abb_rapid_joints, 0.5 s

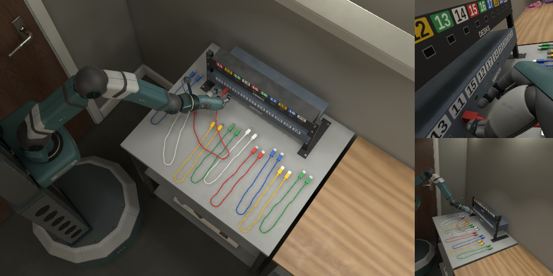R joints 25 42 104 -31 70, 705 -264 907, 81 24 -54, 28 -96 -1, 11, tips 15 29 124, 15 67 126, 6 43 65. Torso joints 573. Base. Camera 109 -866 2480, 25 29 -92, 74 -67 -1
MoveAbsJ [25.3,42.3,103.9,-30.6,69.6], vmax, fine, tool0;
g_MoveTo 10.9;
Set_thumb [14.7,29.1,123.8];
Set_index [15.3,66.9,125.7];
Set_middle [6.5,43.1,65.5];
Set_torso [572.9];
Set_base [0.0,0.0,0.0];

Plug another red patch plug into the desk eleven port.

MoveAbsJ [26.4,33.5,117.0,-28.1,60.0], vmax, fine, tool0;
g_MoveTo 11.8;
Set_thumb [15.6,28.2,124.8];
Set_index [15.0,65.5,125.7];
Set_middle [6.5,43.9,73.4];
Set_base [-0.1,0.0,-0.1];
